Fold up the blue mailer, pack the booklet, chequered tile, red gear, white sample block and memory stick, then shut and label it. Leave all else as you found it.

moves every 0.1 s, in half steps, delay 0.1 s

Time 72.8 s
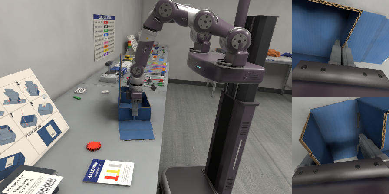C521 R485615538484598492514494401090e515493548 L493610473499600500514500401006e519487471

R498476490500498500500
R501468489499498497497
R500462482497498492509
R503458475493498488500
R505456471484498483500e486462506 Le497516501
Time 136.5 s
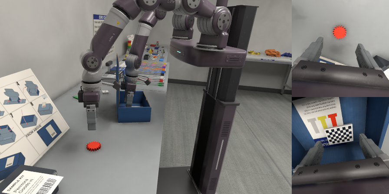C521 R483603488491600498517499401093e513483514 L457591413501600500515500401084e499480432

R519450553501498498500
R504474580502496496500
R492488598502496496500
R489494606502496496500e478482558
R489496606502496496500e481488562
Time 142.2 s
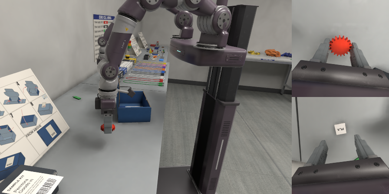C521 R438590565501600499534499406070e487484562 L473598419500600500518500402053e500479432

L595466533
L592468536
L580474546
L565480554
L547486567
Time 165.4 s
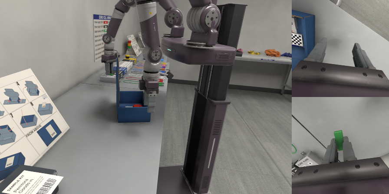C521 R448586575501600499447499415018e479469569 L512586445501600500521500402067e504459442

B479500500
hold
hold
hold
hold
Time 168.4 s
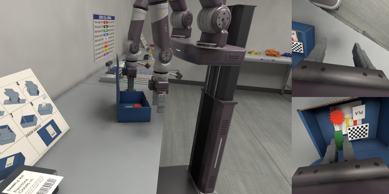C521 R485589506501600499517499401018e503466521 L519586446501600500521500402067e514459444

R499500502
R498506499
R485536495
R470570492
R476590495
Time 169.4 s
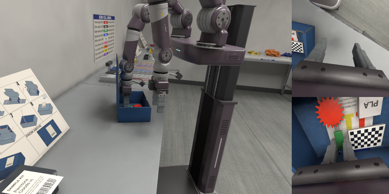C521 R480614504502600499517498402018e497490518 L519586446501600500521500402067e514459444

R501500503
hold
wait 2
R502500501
R502504501
hold
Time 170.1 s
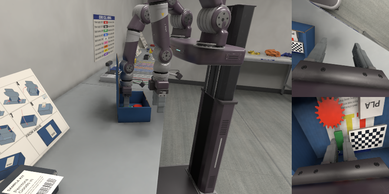C521 R480614504501600498517498402018e497491518 L519586446501600500521500402067e514459444

hold
R502500501499500502514 L473468523499500502460
R502492501 L445438544500500504460
R501456503 L435428555499502506460
R502420505500500500500 L435428555499502506474
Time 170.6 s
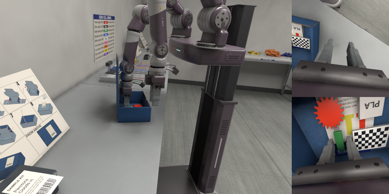C521 R480614504501600499517498402032e497491518 L513580450499600500521500402026e515453451

R511404505 L436428554499502506500
R522408509 L437430552
R524426529496500500500 L438430554500500504500
R519448553491500500500 L435430555499500506500
R507470581487498500500 L434428557499502506500
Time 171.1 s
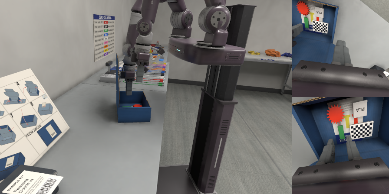C521 R483593506500600498517498402032e502469523 L497563463495600499519500402000e522437466

R496488600484498501500 L433428556499502506500
R491494607481498502500 L436428554500502504500
R490496608481498502500e522510602 L437428552502502505500
R491496607483498503500e502506592 L437430552501500507500
R490496604483498503500e492506590 L440436546
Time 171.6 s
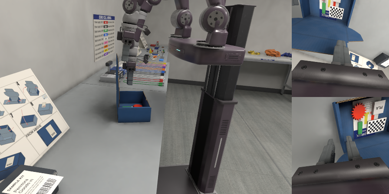C521 R482588533499598480519481404032e509467550 L477541479489599498518500402000e527430473

R486496602483500503500e481504589 L464460529501502503500e496498509
R486496598483500503500e480506586 L488486510e504500502
R484490579483498503500 Le503502499
R477482558483498503500
R467474526483498503500
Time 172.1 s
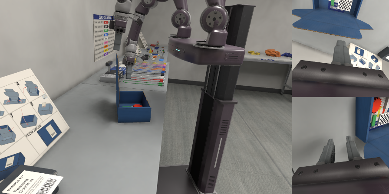C521 R477586559497593462521464409032e506469573 L468533486487599498518500402000e527430475

R459468498483498503500
R450460469481498502500
R443454448481498502500
R440450435481498502500
R443452434481500502500
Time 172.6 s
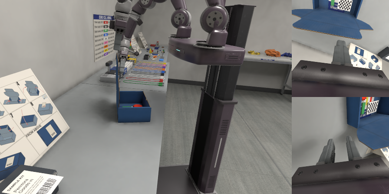C521 R466578558496586448523451416032e502469576 L468533486487599498518500402000e527430475

R465468458488500503500
hold
hold
R503498499
hold
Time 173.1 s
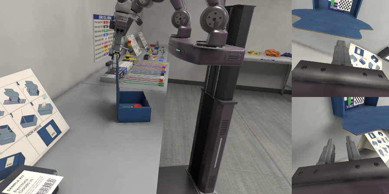C521 R457571548496580440524442422032e499469573 L468533485487599498518500402000e527429475

hold
R502498496 L502500496
L503500495
R504498497
hold
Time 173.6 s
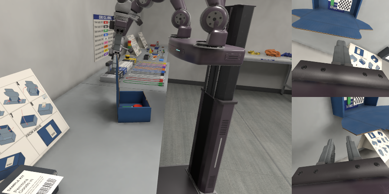C521 R456571547496580440524442422032e499469573 L468533485487599498518500402000e527430475

hold
L503498499
R501498498500500500468 L502508501
L498524504
R503498499 L498534504
L501534503
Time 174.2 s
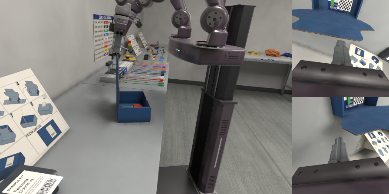C521 R456571547496580440524442422000e499469573 L468537486487599498518500402000e525431476

L501526503
L504518502
L513512500
L521512502
L526514501
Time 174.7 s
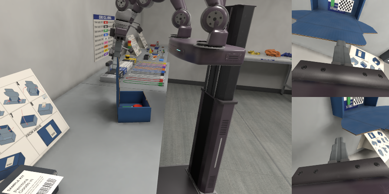C521 R457571547496580440524442422000e499469573 L469541486487599498518501402000e523433477

L528516502
L531520504
L536528504
L539540506
L541550507
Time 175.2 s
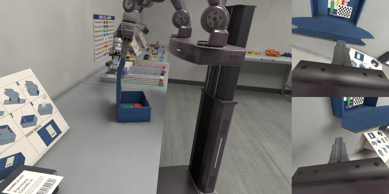C521 R457571547496580440524442422000e499469573 L477543488486599498518501402000e527432477

L535550506
L531548504
L525550503
L520550501
L509550500
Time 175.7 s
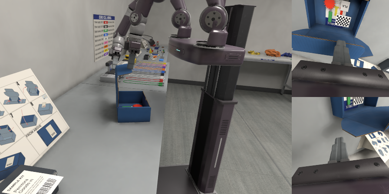C521 R457571547496580440524442422000e499469573 L484555489487599498518500402000e524437480

L499548497
L491544496
L485540495
L495510487502500501500
L517454475505500503500
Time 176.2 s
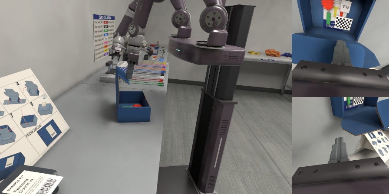C521 R457571547496580440524442422000e499469573 L483568489487599498517500402000e517446482

L529426463512502503500
L529432454514502503500
L523446444516502503500
L513460426522504506500
L506474410527504509500
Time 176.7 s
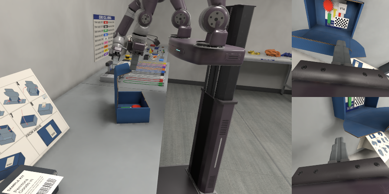C521 R457571547496580440524442422000e499469573 L489552477484598511516513402000e528433470

L499488406529504510500
L491502409529506510500
L482522413529506510500
L475540419526506510500
R501500498 L471554428524504510500
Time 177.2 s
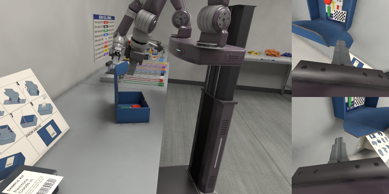C521 R457571547496580440524442422000e499469573 L487552455477591536509539408000e535442450

R504500497 L466564441522504506500
R504498495 L463576457516502503500
R504498495 L464576474512500503500
L478546490505500503500
L495514497
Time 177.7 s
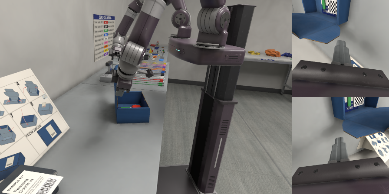C521 R457571546496580440524442422000e499469572 L477571441475581554504556417000e522466432

hold
hold
hold
hold
R500500500 L499498502
